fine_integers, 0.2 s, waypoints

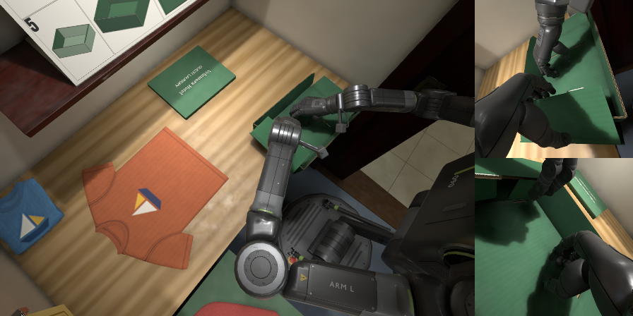R 446 -130 16, 2 2 -100, 93 38 3, 27, tips 17 30 122, 20 71 125, 4 71 125, -12 73 122, -28 75 110. L 439 18 98, -2 5 -100, -27 96 5, 75, tips 15 -2 124, 21 -92 126, 4 -92 125, -11 -94 121, -27 -93 108. Base. Camera 369 413 857, 19 -31 -93, -76 -64 6
44594,-13042,1614,17479,25991,447,2658,1655,2961,12215,2046,7133,12475,400,7104,12461,-1245,7332,12177,-2752,7491,10958,43914,1777,9783,4246,-31007,-813,7519,1517,-186,12446,2108,-9186,12556,401,-9226,12512,-1143,-9378,12150,-2749,-9286,10785,0,0,0

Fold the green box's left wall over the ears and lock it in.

44039,-13227,-6,17545,26108,75,3356,1479,2205,12392,2071,7130,12527,385,7098,12503,-1249,7360,12175,-2735,7569,10919,44154,2110,9623,3812,-31118,-456,8307,1517,216,12394,2106,-9582,12556,402,-9607,12513,-1352,-9756,12170,-2762,-9920,10512,21,95,5
